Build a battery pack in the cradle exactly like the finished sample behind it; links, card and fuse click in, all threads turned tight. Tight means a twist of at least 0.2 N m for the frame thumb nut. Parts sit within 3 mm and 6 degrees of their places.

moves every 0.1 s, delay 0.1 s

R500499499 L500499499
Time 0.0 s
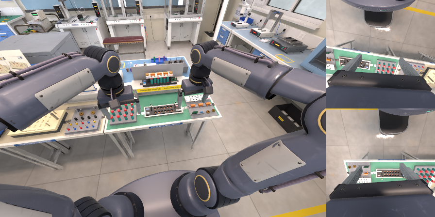C550 R529603343500600500403500475110e567537275 L457599323500600500403500475110e424535252 E486550

B503497498
B512489495
B523478490
L502501502 B533467485
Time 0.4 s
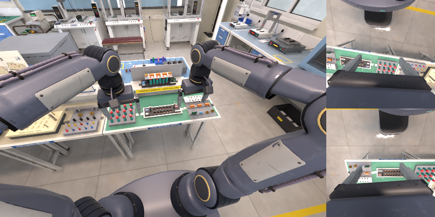C550 R530603343500600500403500475110e568537276 L457599323500600500403500475110e425535254 E486550

B539461481
B542458480
R500500499 B540460481
B535465483
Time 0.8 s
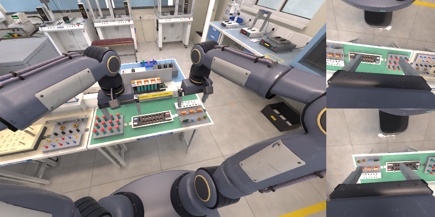C550 R529603343500600500403500475110e566537272 L457599323500600500403500475110e422535249 E486550

B527474487
B516485493
hold
hold
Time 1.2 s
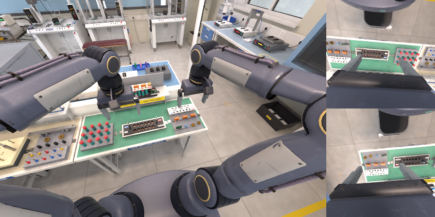C550 R529603342500600500403500475110e567537273 L456599322500600500403500475110e423534250 E486550

hold
hold
hold
hold
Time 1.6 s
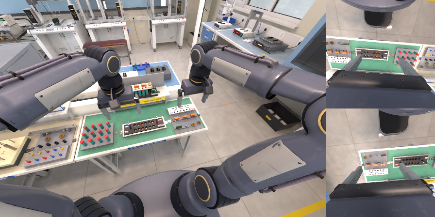C550 R529603343500600500403500475110e567537275 L457599323500600500403500475110e424535252 E486550

hold
E502500
E517500
E540501
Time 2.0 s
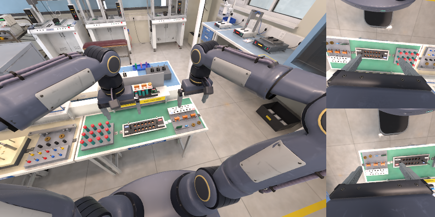C550 R531603342500600500403500477110e568537274 L458599323500600500403500476110e424535253 E487550

E557501
E555501
hold
hold
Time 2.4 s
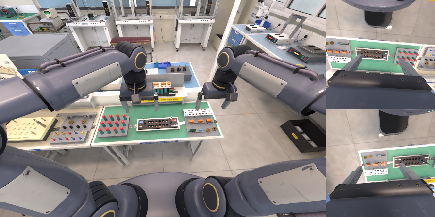C551 R553603333500600500400500497110e576537258 L478599329500600500400500497110e430534268 E499550

hold
hold
hold
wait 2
R496504506504495503460 L493507502500494500460
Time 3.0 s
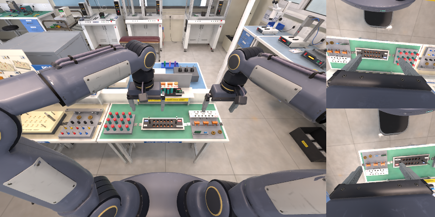C551 R556603331500600500400500500110e576537256 L480599330500600500400500499110e431534269 E500550

R491510513508488507460 L486515504500486500460
R486516519511482512460 L477524508500479500460
R483518523514478514460 L473530509500474500500
R482519525515477515460 L470533510500471500460
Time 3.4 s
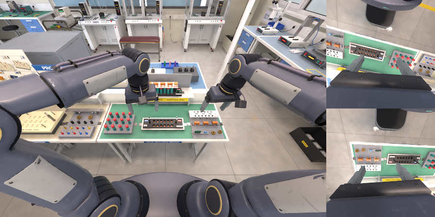C551 R552608338487599510403489480083e576537256 L474607332500600499403500478089e430535269 E500550

R482519524516477515460 L470532510501471500460
R482519525516476516471 L469533511501471500463
R482519524516476516500 L470533511500471500500
R482518524516476516500 L470533511500471500500
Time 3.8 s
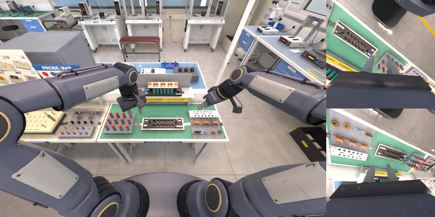C551 R544617349458588522421477443032e578538264 L460622338500600500423500436030e429535271 E500550

R481518523516476515500 L470533511500471500500
R482517522516476515500 L470532510501471500500
R482517522516476516500 L471533510501471500500
R483517521516477516500 L474533509500472500500
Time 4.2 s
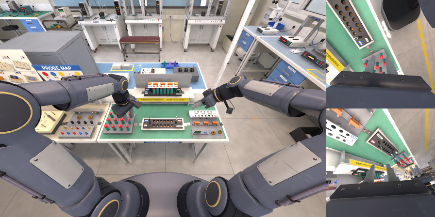C551 R537624357436574521447477418032e582542274 L450634342500600500451500413030e430536276 E500550

R482518521516476516500 L476535508500472500500
R483517520516477515500 L482534506501475501500
R484517518515477515500 L488533504501479501500
R487514515513480513500 L493528501500484500500
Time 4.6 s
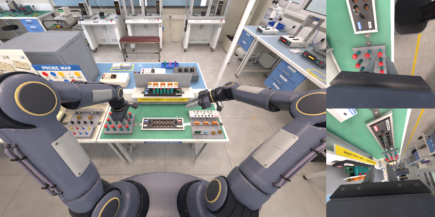C551 R529632367414551508486491401032e594561297 L441650345500600500490500401030e433540286 E500550

R490511511510485510500 L497522500500488500500
R494506505506492506500 L499512499
R497502501503497502500 L500504499501498500500
hold
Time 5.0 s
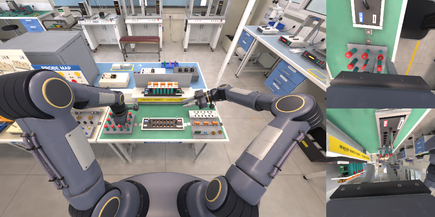C551 R526635370409542499501500400032e596571304 L440656345500600500501500400030e435542290 E500550

L499499499
R500499499
hold
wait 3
R499498499 L500499498
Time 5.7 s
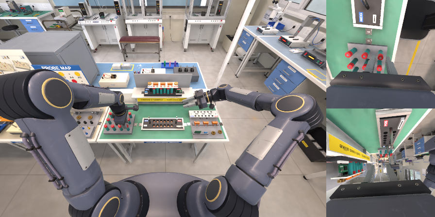C551 R527635370409542499501500400032e596571304 L440656345500600500501500400030e434542290 E500550

hold
hold
hold
L500505499
L500511499
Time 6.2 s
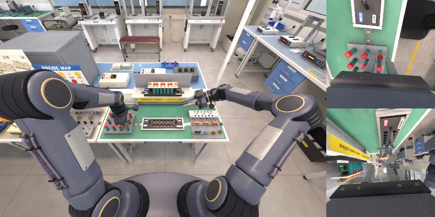C551 R526635370409542499501500400032e596571304 L440656345500600500501500400030e434542290 E500550

L500515499
L500514499
L500509499
hold
